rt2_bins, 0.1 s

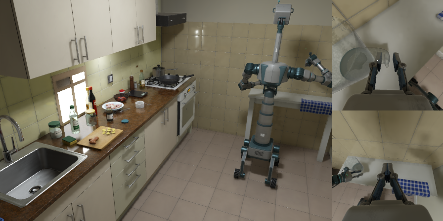R 524 -310 1195, 83 18 -53, 20 -98 -1, 0. L 588 -24 835, 59 -46 -66, -66 -75 -6, 28. Base. Camera -2768 -127 1892, 83 39 -40, 43 -90 0

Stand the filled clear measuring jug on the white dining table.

0 128 128 128 128 128 128 254 124 132 132 128 128 128 179 128 128 128
